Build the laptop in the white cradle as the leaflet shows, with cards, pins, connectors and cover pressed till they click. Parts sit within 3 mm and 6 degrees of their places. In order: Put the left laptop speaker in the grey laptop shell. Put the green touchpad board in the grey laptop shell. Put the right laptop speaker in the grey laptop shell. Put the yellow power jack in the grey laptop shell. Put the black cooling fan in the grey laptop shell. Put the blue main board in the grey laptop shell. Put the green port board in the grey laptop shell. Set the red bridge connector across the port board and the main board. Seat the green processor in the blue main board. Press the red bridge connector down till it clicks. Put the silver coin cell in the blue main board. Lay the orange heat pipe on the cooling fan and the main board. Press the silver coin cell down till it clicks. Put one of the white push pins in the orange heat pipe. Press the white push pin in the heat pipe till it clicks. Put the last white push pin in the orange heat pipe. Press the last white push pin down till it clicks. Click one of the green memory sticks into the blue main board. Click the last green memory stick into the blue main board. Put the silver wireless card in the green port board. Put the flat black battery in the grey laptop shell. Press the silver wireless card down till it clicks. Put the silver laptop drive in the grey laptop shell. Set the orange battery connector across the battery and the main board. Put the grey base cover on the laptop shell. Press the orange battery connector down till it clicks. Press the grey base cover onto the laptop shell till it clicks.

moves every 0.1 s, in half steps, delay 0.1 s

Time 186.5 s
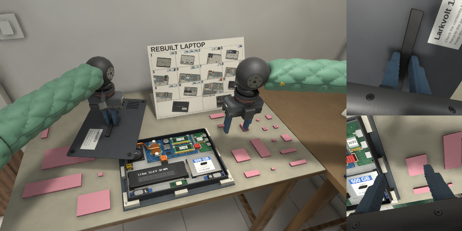C541 R558633381499600501597501525060e684575353 L446644394501600499401501488015e406578273

R568486516 L576496458500416500500e503496503
R548490510 L574496458500418500500e506490507
R526492504 L572496459500418500500e509490512
R508496500 L571498455498416499500e509494512
L572496457498416499500e509494512
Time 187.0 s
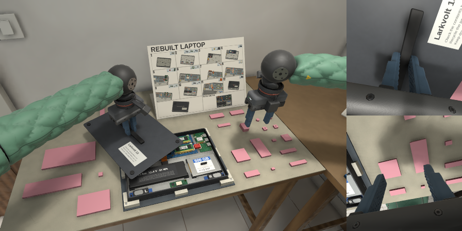C541 R571630384499600501597501525060e694575349 L466644383501600500439501421015e406574271

L568496458500418500500e512492515
L572496457500418502500e512492515
L570496457500422500500e516496521
L572496457500434500500e516494521
L570498457498452500500e519494524
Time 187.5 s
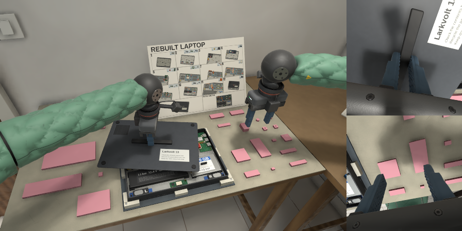C541 R571630384499600501597500525060e693575349 L485644372500600501510501401015e408570273

L564500461498476499500e519496524
L555504465500492498500e516504523
L537510476
L521516486
L509510494
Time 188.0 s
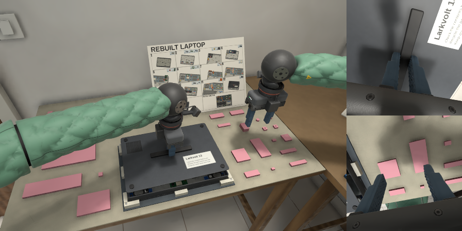C541 R571630384499600501597500525060e693575349 L499646363500600500526500403015e410570276

hold
L500496498
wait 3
L498498499
hold
hold
